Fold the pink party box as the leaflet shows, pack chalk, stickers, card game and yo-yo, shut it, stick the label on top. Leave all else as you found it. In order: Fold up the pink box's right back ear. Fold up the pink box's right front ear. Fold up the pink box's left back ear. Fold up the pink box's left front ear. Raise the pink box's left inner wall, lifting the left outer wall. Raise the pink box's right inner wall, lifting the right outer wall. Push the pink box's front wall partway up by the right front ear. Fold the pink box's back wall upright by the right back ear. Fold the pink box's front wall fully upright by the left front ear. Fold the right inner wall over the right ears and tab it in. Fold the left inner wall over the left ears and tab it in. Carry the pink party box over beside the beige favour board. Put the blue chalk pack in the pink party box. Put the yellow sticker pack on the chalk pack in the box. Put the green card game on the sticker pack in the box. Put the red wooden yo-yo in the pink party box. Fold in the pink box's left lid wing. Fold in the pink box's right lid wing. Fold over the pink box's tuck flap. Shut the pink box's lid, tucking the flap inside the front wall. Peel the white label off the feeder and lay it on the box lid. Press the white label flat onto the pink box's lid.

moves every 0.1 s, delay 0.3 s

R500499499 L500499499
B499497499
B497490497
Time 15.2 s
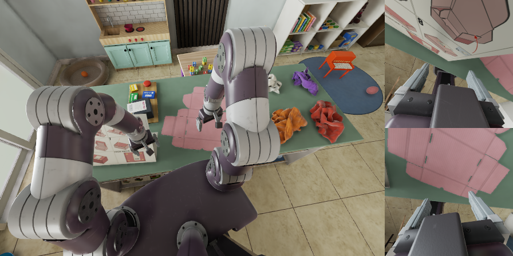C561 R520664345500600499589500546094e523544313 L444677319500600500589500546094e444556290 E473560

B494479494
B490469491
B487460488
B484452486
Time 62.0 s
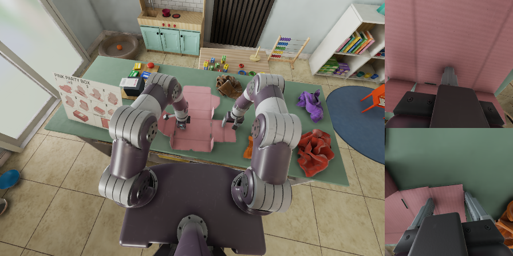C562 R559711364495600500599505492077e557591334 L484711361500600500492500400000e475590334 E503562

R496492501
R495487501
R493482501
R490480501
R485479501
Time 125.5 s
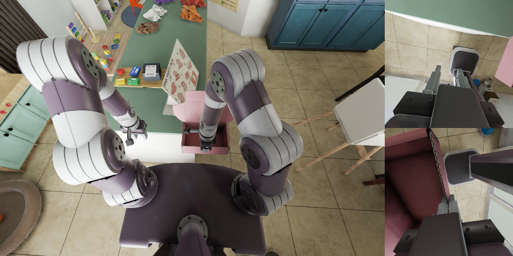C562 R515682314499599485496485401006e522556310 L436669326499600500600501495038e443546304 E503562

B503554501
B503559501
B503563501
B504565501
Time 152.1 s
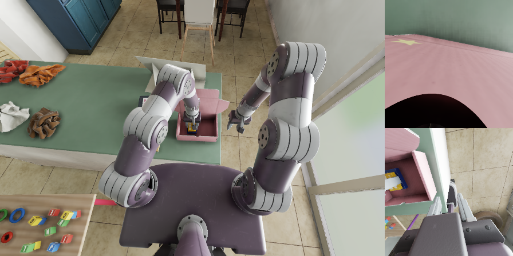C562 R554680343493600500600507495040e555557318 L498705361500600500600500496054e486584333 E503562

L483462495500501500500
L466480497500502500500
L444492500500503500500
L425496502500504500505
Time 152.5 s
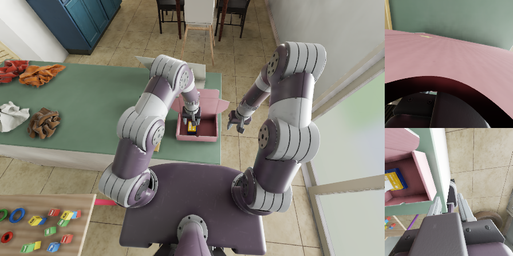C562 R554680343493600500600507495040e555557318 L497690360500600500600500496064e483571328 E503562

L415498502499505500500
L415498501499505501500
L428498500500504501500
L448498500500503501507
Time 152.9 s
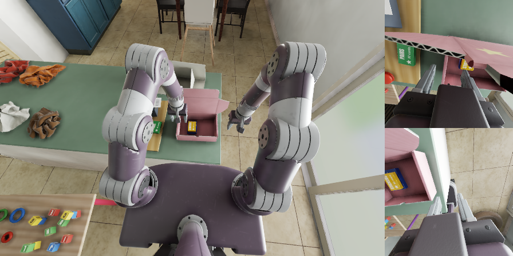C562 R554680344493600500600507495040e555557318 L475684360501600501600499491068e468564329 E503562

L471499500500502502500
L489500500
hold
hold
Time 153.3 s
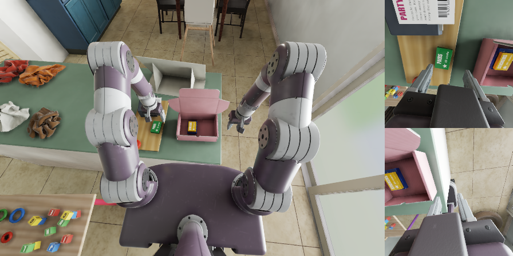C562 R555679343493600500600507495040e555557318 L446684361501600500599499485076e449563330 E503562

L500499499
hold
hold
L501518499
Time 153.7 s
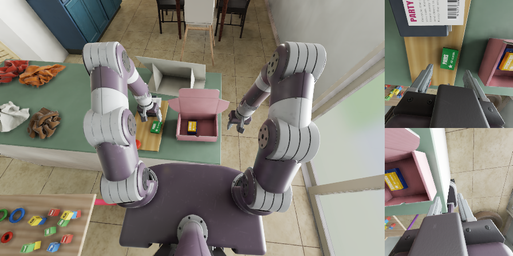C562 R555680343493600500600507495040e555557318 L443684361500600500599500484076e447564330 E503562

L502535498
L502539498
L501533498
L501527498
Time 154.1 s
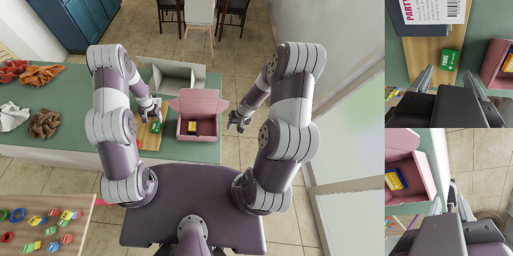C562 R555679344493600500600507495040e555557318 L443689361500600500599500484076e447566331 E503562

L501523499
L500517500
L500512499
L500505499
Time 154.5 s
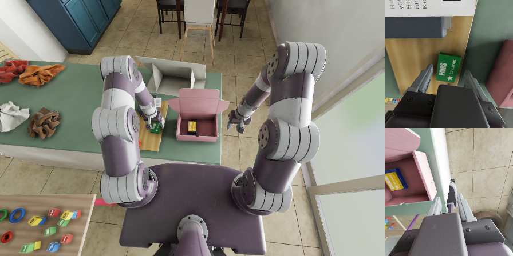C562 R555679343493600500600507495040e555557318 L444703360500600500599500484076e447578337 E503562

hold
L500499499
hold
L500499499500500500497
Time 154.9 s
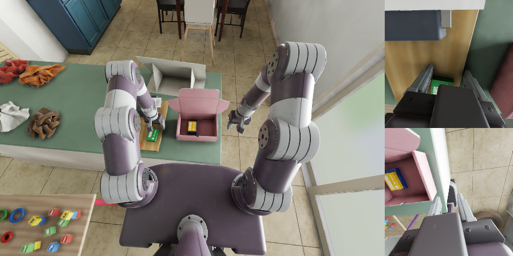C562 R555679343493600500600507495040e555557318 L444708360500600500599500484076e447583339 E503562

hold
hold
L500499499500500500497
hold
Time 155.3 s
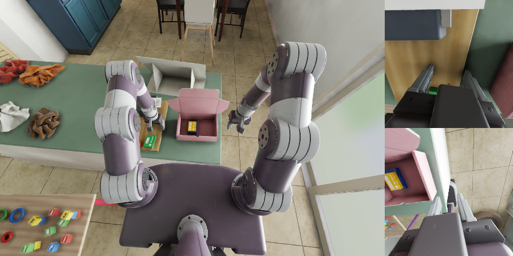C562 R555679343493600500600507495040e555557318 L444708360500600500599500484073e447583339 E503562

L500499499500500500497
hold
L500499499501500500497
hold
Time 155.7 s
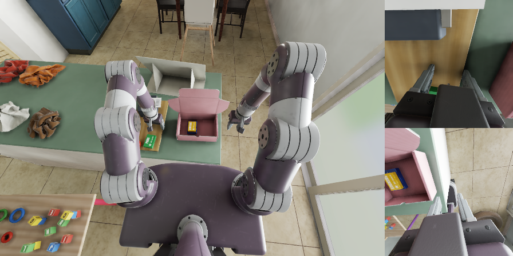C562 R555679343493600500600507495040e555557318 L444708360500600500599500484067e447583339 E503562

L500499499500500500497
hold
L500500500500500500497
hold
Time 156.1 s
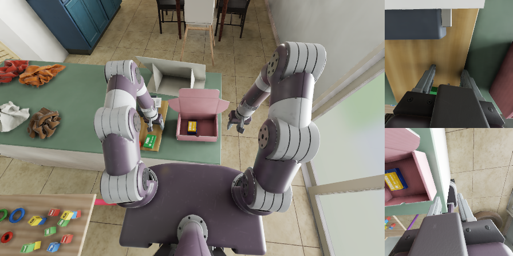C562 R555679343493600500600507495040e555557318 L444708360500600500599500484061e447583339 E503562

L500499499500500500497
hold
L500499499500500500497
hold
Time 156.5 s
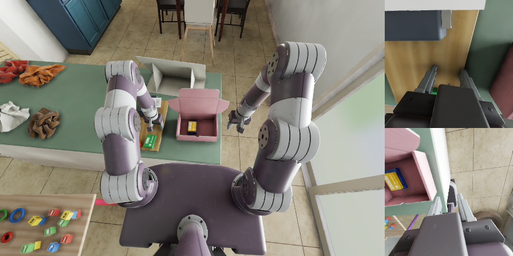C562 R555679343493600500600507495040e555557318 L444708360500600500599500484055e447584339 E503562

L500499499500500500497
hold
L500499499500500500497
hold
